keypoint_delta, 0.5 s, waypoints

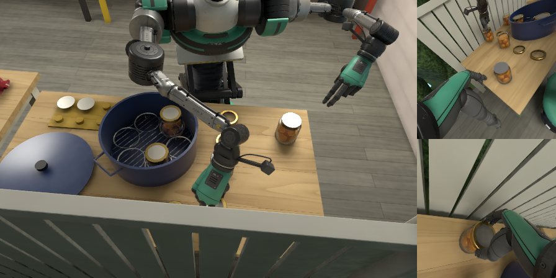R 29 736 313, 0 100 0, -55 0 -83, 66, tips 16 7 125, 24 88 125, 6 88 125, -10 43 56, -22 42 51. L 438 684 710, -19 97 11, 49 0 87, 96, tips 15 12 123, 24 -106 124, 6 -106 125, -10 -41 66, -21 -39 60. Base. Camera 854, 2 81 59, 100 -2 0

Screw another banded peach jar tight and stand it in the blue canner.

R480419590437501497567501502t501522498i499487500m500488498r500500500l500500500 L391494459425476523454476509t500500500i500500500m500500500r500500500l500500500 B500500500
